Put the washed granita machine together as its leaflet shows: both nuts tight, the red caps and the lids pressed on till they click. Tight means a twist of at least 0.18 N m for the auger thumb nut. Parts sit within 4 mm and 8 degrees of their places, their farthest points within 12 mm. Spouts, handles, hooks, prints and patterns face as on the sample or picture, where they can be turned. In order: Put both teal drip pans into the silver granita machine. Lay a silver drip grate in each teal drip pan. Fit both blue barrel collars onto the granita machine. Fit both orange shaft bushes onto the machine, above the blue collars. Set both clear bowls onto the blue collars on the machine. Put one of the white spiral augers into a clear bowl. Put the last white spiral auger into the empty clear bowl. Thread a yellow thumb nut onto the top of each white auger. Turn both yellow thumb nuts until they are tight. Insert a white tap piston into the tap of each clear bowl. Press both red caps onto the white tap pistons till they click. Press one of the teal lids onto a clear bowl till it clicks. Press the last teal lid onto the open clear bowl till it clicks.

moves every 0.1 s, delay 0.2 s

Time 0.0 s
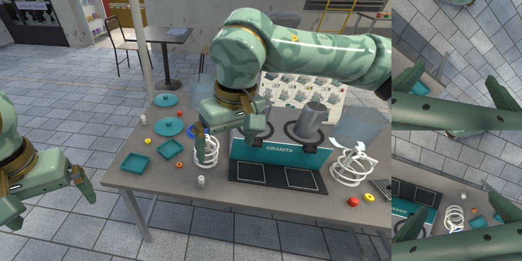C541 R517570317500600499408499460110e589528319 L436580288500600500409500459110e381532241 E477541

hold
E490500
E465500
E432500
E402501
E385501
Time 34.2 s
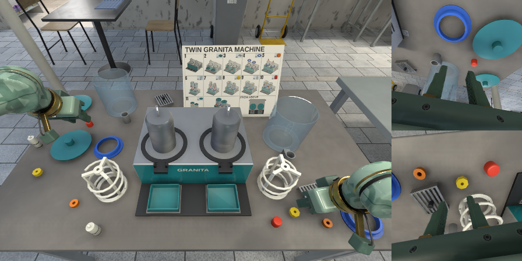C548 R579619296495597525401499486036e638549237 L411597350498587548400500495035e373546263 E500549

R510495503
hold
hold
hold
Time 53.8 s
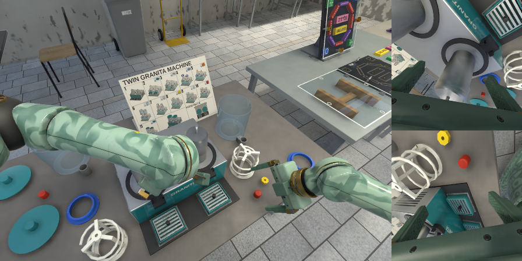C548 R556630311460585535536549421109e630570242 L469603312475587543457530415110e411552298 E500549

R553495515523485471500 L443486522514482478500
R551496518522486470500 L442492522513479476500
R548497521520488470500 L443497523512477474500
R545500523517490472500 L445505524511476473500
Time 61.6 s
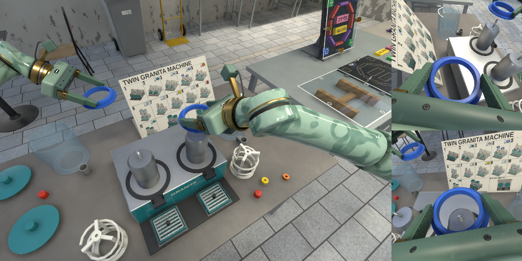C548 R499584339441555559572502570086e600571285 L429582362584555504504501400086e393547288 E500549

R500513499 L528495453500515499500
L528496451500513499500
L527496451499510499500
L528496452499506500500
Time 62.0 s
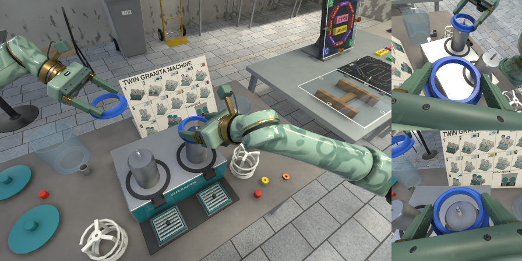C548 R499592339440554559571502570086e600574283 L442579345582555485481501402086e385548281 E500549

L529496454
L530496457500499499500
L532500463
L530506471499499499500
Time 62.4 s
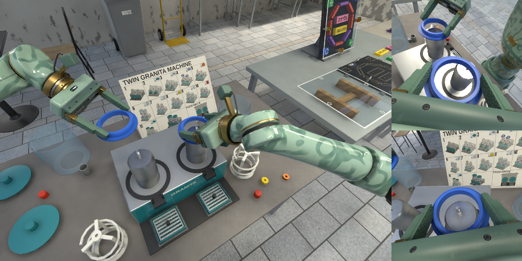C548 R499592339440554559571502570086e600574283 L455578325580556478473501404086e378550272 E500549

L519519484
L508529493
L502530497
L500523499
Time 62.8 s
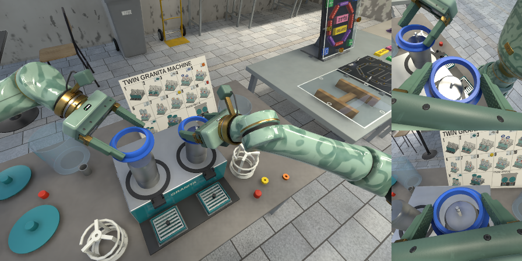C548 R499592339440554559571502570086e600574283 L465584316581555478474500403086e378555269 E500549

L500513500
hold
hold
hold
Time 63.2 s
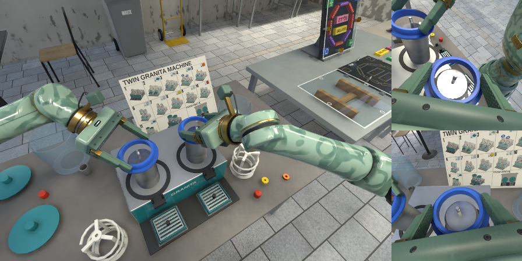C548 R499592339440554559571502570086e600574283 L465592316581555479474500403086e379557269 E500549

R501506500501500500500 L501503500
R501512499 L501507500
R501512499 L501509500
R501509500 L500508500
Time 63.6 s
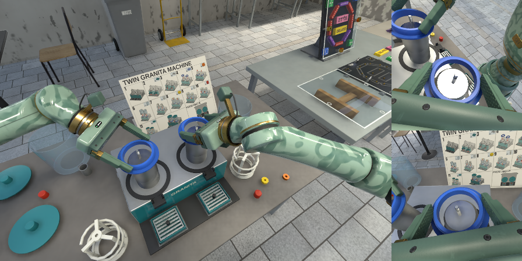C548 R499594339440554559571502570086e600576282 L466593316581555479474500403086e379558269 E500549

R500507500500500499500 L500507500
R500509500 L500508500
R500518499 L500518499
R500530499 L500529499
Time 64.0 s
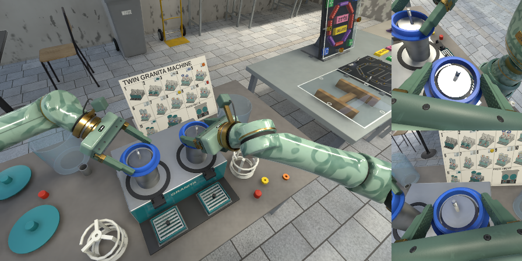C548 R499598340440554560571501570086e600577281 L466598316581555479474500403086e380560269 E500549

R500541500 L500539499
R500544500 L500543500
R501543500e495518488 L500543499
R501541500 L500541499
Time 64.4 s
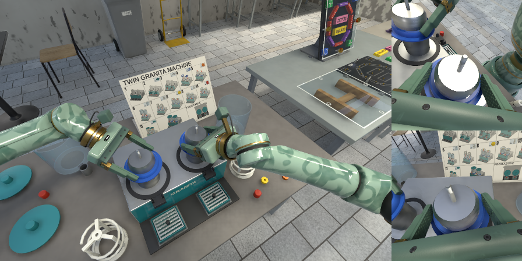C548 R499612340440553560571501570086e599582278 L466611317582554479474501403086e382565270 E500549

R500535500 L500535499
R500526500 L500528499
R501519499 L500520499
R501515500 L500515499
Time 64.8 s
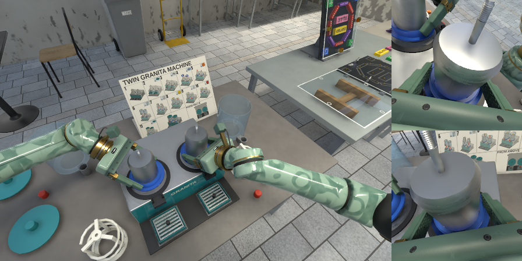C548 R499621340440553560571501570086e597587274 L465621317581554479475501403086e385570270 E500549

hold
hold
hold
R500508500 L499509499
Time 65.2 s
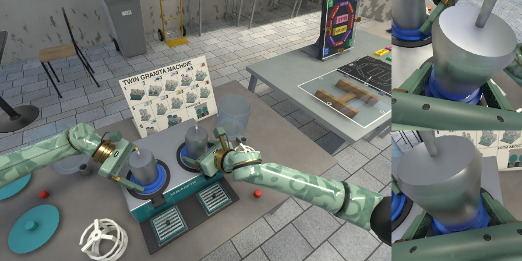C548 R499623340440553560571501570086e596588274 L466623317581554479475501403086e385571270 E500549

R499509500 L499511499
R499510500 L499512499
R500509500498500500500 L499511499
R500510500 L499511499
hold
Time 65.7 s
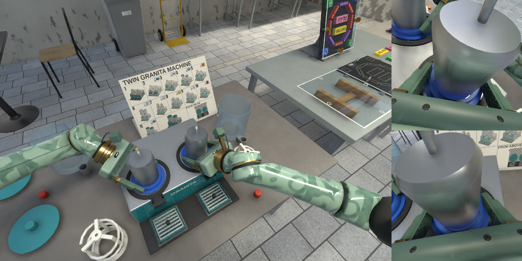C548 R499624340440553560571501570086e596588274 L465624317581555479475500403086e386571270 E500549

hold
R500504500499500499500 L499506499
R500500500500500500515 L499502499500500500516
R500499500 L499501499
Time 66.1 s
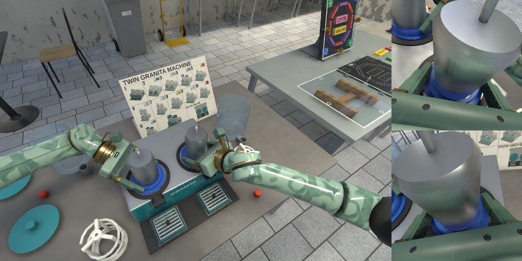C548 R499624340440553560571502570086e596588273 L465624317581554479475500403086e386571270 E500549

L500500499
hold
R501498498
R506492493
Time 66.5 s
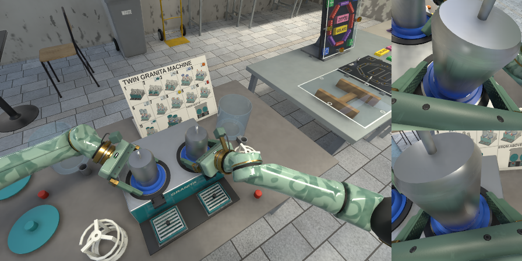C548 R499624340440553560571502570101e597588273 L465624316581554479475500403102e386571269 E500549

R512486487 L498498500
R516482483 L491492502
R519480482498501501500 L483484505
R522481483493504503500 L477480507
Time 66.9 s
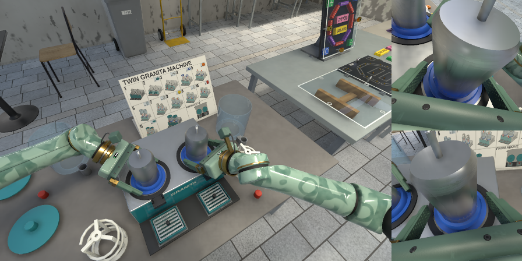C548 R504618334440553560572502570101e602586270 L463622317581554479475500403102e385570269 E500549

R526483484488507505460 L475480510501498500500
R533487487483510507460 L476481515502492499500
R541489489479513509460 L478481520503485496500
R547492492474517510484 L478480524502476492500
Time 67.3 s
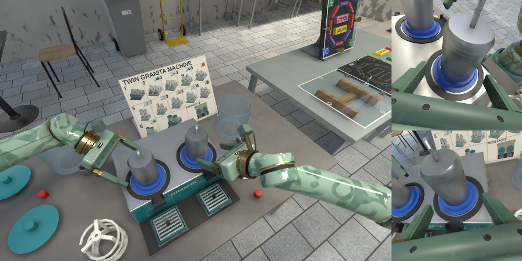C548 R517611328442560556578521559061e613579266 L452613322583554487483503402102e380564266 E500549

R551495495470521510500 L477479528500469488460
R551498498469524510500 L472477531498464485460
R551501500468527509500 L466476532496461482460e485493468
R551504502468529508500 L460474530494459480484
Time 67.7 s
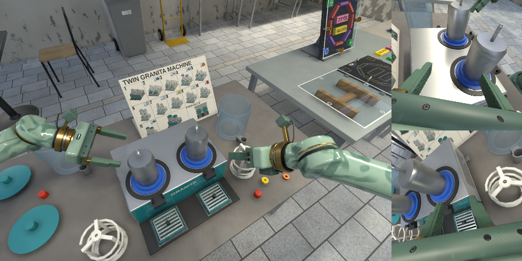C548 R536609326447571546585548523045e626565260 L443605333589540522523502403062e373563255 E500549

R549505503470529507500 L456474524492458480500
R547507505471529505500 L456478515488460480500
R544509505473529503500 L458484506486463480500
R540511505476527502500 L463493499484467481500
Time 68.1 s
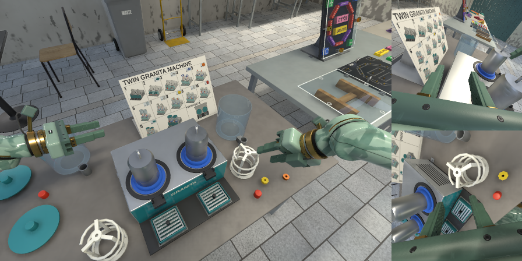C548 R557611327455584531576554463045e631557257 L425594343571522567571477433046e367558241 E500549

R536512505480525501500 L468501492482471483500
R534514505481524499500 L472507486481473484500
R532517505482523498500 L473514478478473484500e503508465
R531521505483523498500 L473520470475472483500e506512462
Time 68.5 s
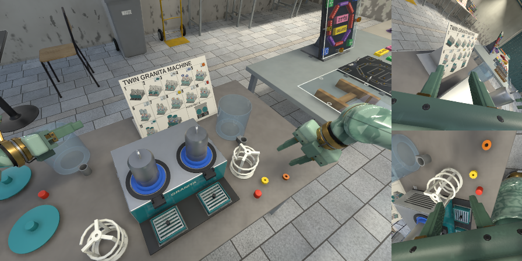C548 R575618330463592516549533419045e631555258 L409594339539530587580442484046e365555228 E500549

R529523506485522498500 L477526460473472483500
R526525506486520497500 L480529452472472483500e513517459
R520526505489517497500 L488532447472475484500e514515463
R515526504491514497500 L496534445473478486500e512509470
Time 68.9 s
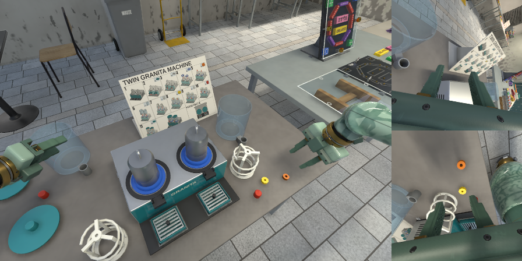C548 R586628333469595505521512403045e628557263 L400606321516558580558429540046e369560211 E500549

R510525502493512497500 L502534444474480487500
R504523501495510497500 L507532444476482488500
R500521500497506498500 L510529444477484490500
R498519499 L512527443477486490500e508497481
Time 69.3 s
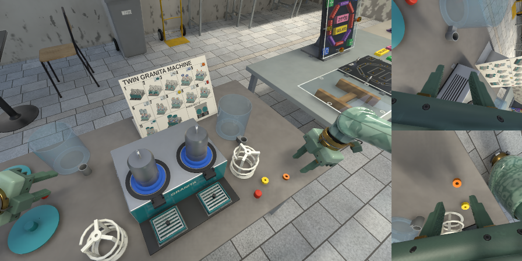C548 R589637334473596500506502400045e624561267 L401618300510579561532440573046e373562199 E500549

R497512499 L515524445478487490500e512503479
R499505500 L517522447479489491500e514507480
L517520452481491492500e514508482
L517518457483492492500e509502487
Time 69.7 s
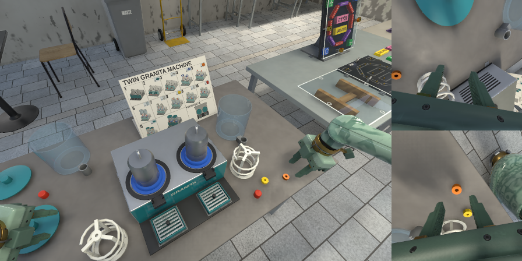C548 R589643334473596500504501400045e622564268 L407629278512593536510463592046e378563190 E500549

R500499500 L517516463485493493500e503498493
L515515467486494494500e500497498
L513514473488496496500e498498502
L511513477489498496500e497499504
